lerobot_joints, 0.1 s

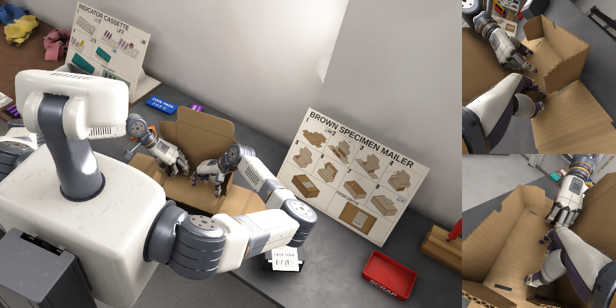R joints 55 29 -78 79 93 -55 -46, 506 -38 16, -12 1 -99, 9 100 0, 57, tips 16 -4 124, 15 93 125, 6 43 73, -10 41 65, -22 39 59. L joints 48 41 -71 89 85 -49 -54, 518 115 15, 12 0 -99, -7 100 -1, 21, tips 17 -47 121, 23 -60 122, 4 -106 125, -13 -106 121, -26 -91 107. Torso joints 767. Base. Camera -289 -400 1134, 64 23 -73, 39 -92 6
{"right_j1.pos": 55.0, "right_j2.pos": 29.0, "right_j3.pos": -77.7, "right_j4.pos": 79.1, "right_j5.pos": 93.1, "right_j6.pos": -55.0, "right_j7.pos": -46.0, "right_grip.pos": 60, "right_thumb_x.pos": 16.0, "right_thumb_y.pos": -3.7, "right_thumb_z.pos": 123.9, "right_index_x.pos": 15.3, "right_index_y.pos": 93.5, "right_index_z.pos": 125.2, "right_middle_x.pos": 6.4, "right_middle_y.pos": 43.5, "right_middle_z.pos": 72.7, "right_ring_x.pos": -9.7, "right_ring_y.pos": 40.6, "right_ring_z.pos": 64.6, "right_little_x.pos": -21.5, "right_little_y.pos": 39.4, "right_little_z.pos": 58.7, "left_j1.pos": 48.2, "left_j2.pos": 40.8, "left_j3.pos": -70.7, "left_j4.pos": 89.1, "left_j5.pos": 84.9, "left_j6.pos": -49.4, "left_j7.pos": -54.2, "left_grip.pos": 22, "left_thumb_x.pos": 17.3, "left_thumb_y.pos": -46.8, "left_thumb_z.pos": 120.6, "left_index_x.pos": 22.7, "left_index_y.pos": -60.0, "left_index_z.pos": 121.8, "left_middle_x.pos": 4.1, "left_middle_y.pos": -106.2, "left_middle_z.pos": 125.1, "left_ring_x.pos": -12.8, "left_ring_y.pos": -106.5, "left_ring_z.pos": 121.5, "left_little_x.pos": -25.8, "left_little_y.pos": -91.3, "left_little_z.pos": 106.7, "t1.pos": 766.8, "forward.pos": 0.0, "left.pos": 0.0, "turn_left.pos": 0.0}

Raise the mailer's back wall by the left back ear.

{"right_j1.pos": 55.8, "right_j2.pos": 29.7, "right_j3.pos": -77.3, "right_j4.pos": 80.2, "right_j5.pos": 93.6, "right_j6.pos": -56.4, "right_j7.pos": -45.0, "right_grip.pos": 55, "right_thumb_x.pos": 14.5, "right_thumb_y.pos": 0.6, "right_thumb_z.pos": 124.5, "right_index_x.pos": 14.7, "right_index_y.pos": 92.2, "right_index_z.pos": 125.5, "right_middle_x.pos": 6.4, "right_middle_y.pos": 43.4, "right_middle_z.pos": 72.4, "right_ring_x.pos": -9.8, "right_ring_y.pos": 40.6, "right_ring_z.pos": 64.7, "right_little_x.pos": -21.0, "right_little_y.pos": 39.4, "right_little_z.pos": 58.0, "left_j1.pos": 47.5, "left_j2.pos": 39.4, "left_j3.pos": -70.9, "left_j4.pos": 86.3, "left_j5.pos": 85.2, "left_j6.pos": -49.1, "left_j7.pos": -56.1, "left_grip.pos": 7, "left_thumb_x.pos": 20.1, "left_thumb_y.pos": -60.8, "left_thumb_z.pos": 113.7, "left_index_x.pos": 21.2, "left_index_y.pos": -51.8, "left_index_z.pos": 119.4, "left_middle_x.pos": 4.2, "left_middle_y.pos": -105.5, "left_middle_z.pos": 125.1, "left_ring_x.pos": -12.7, "left_ring_y.pos": -106.4, "left_ring_z.pos": 121.5, "left_little_x.pos": -25.6, "left_little_y.pos": -94.4, "left_little_z.pos": 105.9, "t1.pos": 765.7, "forward.pos": 0.0, "left.pos": 0.1, "turn_left.pos": 0.0}
